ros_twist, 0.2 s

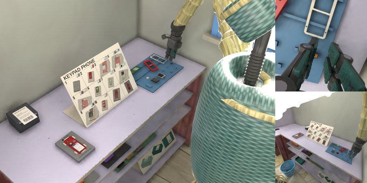R 505 -898 64, 14 -5 -99, -31 -95 0, 22. Camera 111 826 1264, 26 -71 -65, -94 -34 1

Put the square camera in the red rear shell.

twist: {linear: {x: 0.004, y: -0.001, z: -0.010}, angular: {x: 0.00, y: 0.00, z: -0.10}}
gripper: {position: 0.022}
